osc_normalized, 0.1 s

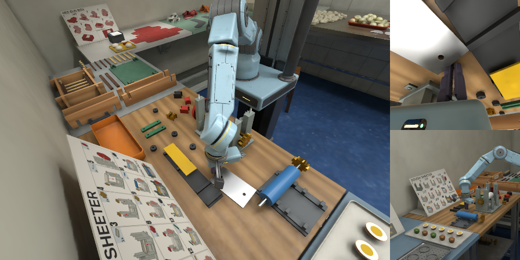R 580 326 13, 0 -5 -100, 91 -42 2, 5. Base. Camera 813 568 539, -40 -59 -70, -79 62 -6

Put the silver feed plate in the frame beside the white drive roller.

[0.005, 0.069, -0.017, 0.013, 0.000, -0.134, 0.34, 0.000, 0.000, 0.000]
